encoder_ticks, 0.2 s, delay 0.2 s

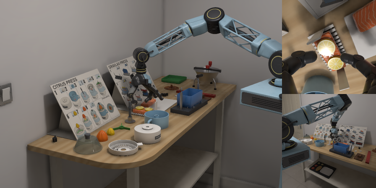R joints 10 68 57 82 120 -63 -19, 784 294 70, 0 1 -100, -23 -97 -1, 50, tips 0 -38 160, 30 123 159, 0 35 162, -30 124 157. Torso joints 584. Base. Camera -858 1964 813, 67 -68 -28, -71 -70 0
2162,2818,2697,2980,3418,1326,1831,50,0,-38,160,30,123,159,0,35,162,-30,124,157,584,0,0,2048

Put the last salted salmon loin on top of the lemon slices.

2167,2811,2700,2985,3423,1323,1834,51,0,-38,160,30,125,157,0,36,162,-30,124,157,584,0,0,2048
